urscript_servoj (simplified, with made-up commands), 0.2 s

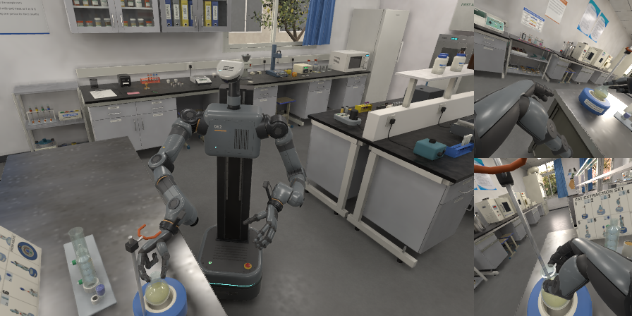R joints 59 28 -55 61 6 -61 140, 840 -155 167, 71 31 -64, 41 -91 1, 25, tips 17 25 123, 25 68 124, 6 66 124, -14 42 56. L joints -4 26 -2 113 -134 43 -130, 562 125 119, 35 -79 -51, -91 -41 -1, 96, tips 17 13 122, 29 -106 124, 6 -107 125, -18 -107 121. Torso joints 608. Base. Camera 1423 123 887, -88 -6 -46, -9 100 3
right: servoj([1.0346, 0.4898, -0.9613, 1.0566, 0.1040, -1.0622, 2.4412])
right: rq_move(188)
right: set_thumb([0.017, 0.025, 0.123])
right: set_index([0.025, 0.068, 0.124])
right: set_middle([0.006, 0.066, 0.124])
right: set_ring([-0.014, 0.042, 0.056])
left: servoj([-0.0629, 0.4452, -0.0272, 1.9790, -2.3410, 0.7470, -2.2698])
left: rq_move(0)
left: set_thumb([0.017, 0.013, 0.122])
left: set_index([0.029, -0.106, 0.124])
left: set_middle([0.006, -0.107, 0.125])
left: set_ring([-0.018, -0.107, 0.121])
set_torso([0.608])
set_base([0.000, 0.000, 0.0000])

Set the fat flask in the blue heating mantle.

right: servoj([1.0164, 0.4716, -0.9705, 1.0290, 0.0663, -1.0324, 2.4787])
right: rq_move(226)
right: set_thumb([0.019, 0.041, 0.119])
right: set_index([0.024, 0.058, 0.122])
right: set_middle([0.006, 0.060, 0.122])
right: set_ring([-0.013, 0.042, 0.056])
left: servoj([-0.0635, 0.4453, -0.0271, 1.9798, -2.3411, 0.7469, -2.2697])
set_base([0.000, 0.000, 0.0002])
